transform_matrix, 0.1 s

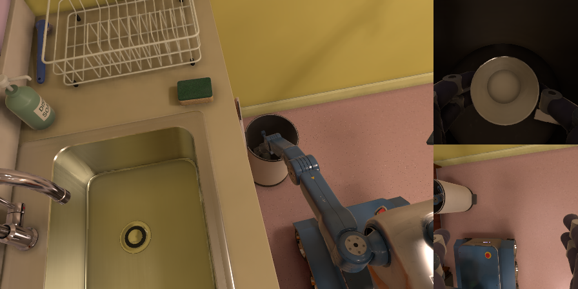R 516 -398 804, 26 25 -93, -2 -96 -27, 126, tips 0 -75 146, 12 74 147, -12 74 147. L 701 269 117, 30 2 -95, 9 -100 0, 59, tips 0 38 145, 12 -38 146, -12 -38 146. Camera 15 573 1641, 46 -4 -89, -22 -97 -7
right matrix: 0.964 -0.020 0.263 0.516 -0.089 -0.964 0.252 -0.398 0.249 -0.266 -0.931 0.804; gripper: 0.126; thumb: 0.000 -0.075 0.146; index: 0.012 0.074 0.147; middle: -0.012 0.074 0.147
left matrix: 0.948 0.094 0.304 0.701 0.091 -0.996 0.025 0.269 0.305 0.004 -0.952 0.117; gripper: 0.059; thumb: 0.000 0.038 0.145; index: 0.012 -0.038 0.146; middle: -0.012 -0.038 0.146

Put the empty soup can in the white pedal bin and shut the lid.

right matrix: 0.964 -0.020 0.265 0.516 -0.089 -0.964 0.251 -0.398 0.250 -0.266 -0.931 0.801
left matrix: 0.948 0.094 0.303 0.701 0.091 -0.996 0.024 0.269 0.304 0.005 -0.953 0.113; gripper: 0.044; thumb: 0.000 0.029 0.144; index: 0.012 -0.031 0.146; middle: -0.012 -0.030 0.146
